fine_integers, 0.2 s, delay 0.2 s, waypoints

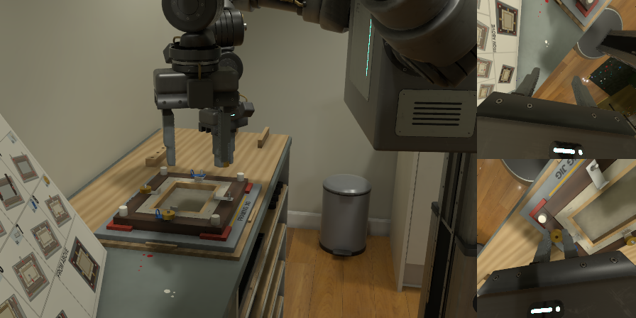R 391 -156 90, 0 -1 -100, 61 79 -1, 22. L 397 250 235, 0 0 -100, -96 -28 0, 64. Base. Camera 300 968 472, 5 -95 -32, -100 -5 1
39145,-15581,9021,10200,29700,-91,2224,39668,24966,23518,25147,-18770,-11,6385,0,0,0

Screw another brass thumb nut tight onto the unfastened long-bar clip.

37901,-4558,8893,-421,31427,-7,0,39624,24972,23605,25142,-18766,-4,6385,1,-7,0
